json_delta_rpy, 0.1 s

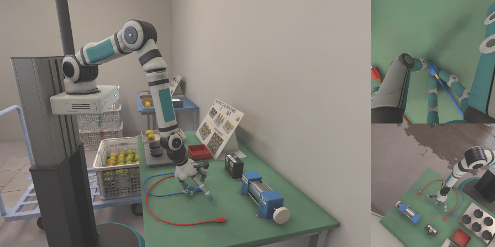R 560 -206 837, 41 7 -91, -90 -16 -41, 24, tips 0 -21 145, 111 -36 130, 12 15 144, -12 15 144, -111 -36 130. Base. Camera 473 -1021 1401, 5 95 -31, 100 -5 0

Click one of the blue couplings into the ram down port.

{"arm": {"position": {"x": 0.5, "y": -0.4, "z": -0.2}, "grip": 0.03, "thumb": {"thumb_x": 0.0, "thumb_y": 4.5, "thumb_z": -2.9}, "index": {"index_x": -1.4, "index_y": 0.4, "index_z": 1.0}, "middle": {"middle_x": -2.2, "middle_y": -3.3, "middle_z": -2.0}, "ring": {"ring_x": 2.4, "ring_y": -3.3, "ring_z": -2.0}, "little": {"little_x": 1.3, "little_y": 0.2, "little_z": 0.9}}}
